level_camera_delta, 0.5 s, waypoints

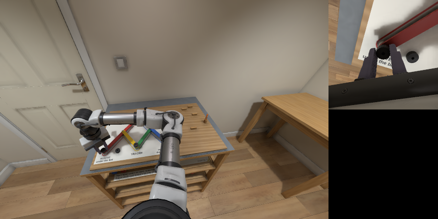R -325 525 325, 0 100 0, 72 0 69, 25. Base. Camera 1374, 0 62 79, 100 0 0

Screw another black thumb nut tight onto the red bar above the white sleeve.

R500501500500635500494 B500500500
